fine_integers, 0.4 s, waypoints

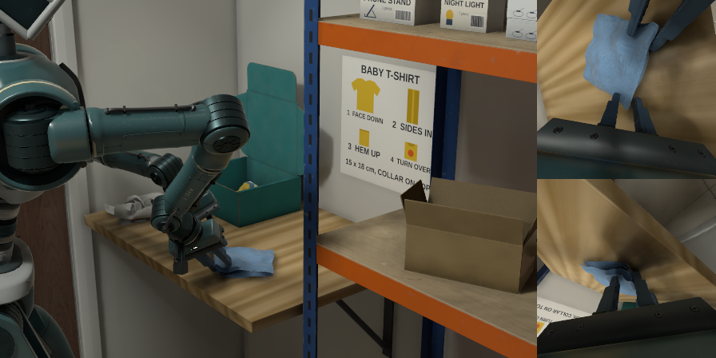R 424 11 31, 60 30 -74, -77 47 -43, 26. L 447 110 30, 47 -21 -86, -85 16 -51, 24. Base. Camera -34 -1539 754, 33 89 -31, 94 -35 -1
42359,1093,3071,-13286,20104,-1096,2558,44676,11035,3029,-17558,21983,-6990,2431,0,0,0

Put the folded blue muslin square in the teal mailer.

42042,1117,3234,-13269,20078,-1080,3180,44496,11190,3242,-17614,21988,-6869,3185,-22,-24,-1
